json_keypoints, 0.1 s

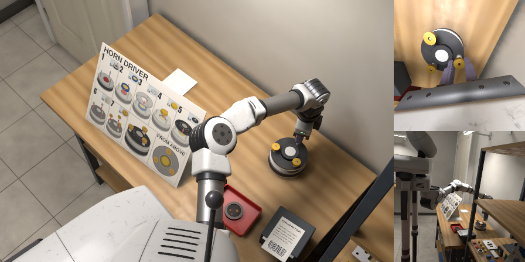R 807 260 913, 0 1 -100, 83 55 0, 24. Base. Camera 97 -154 2195, 31 42 -85, 79 -62 -1
{"arm": {"points": [807.4, 259.5, 1032.5, 788.9, 248.3, 912.5, 825.2, 272.3, 912.6]}, "base": [0.0, 0.0, 0.000]}

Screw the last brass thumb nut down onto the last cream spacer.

{"arm": {"points": [807.3, 258.6, 1030.2, 790.8, 247.9, 910.1, 824.5, 270.6, 910.3]}, "base": [0.0, 0.1, 0.000]}
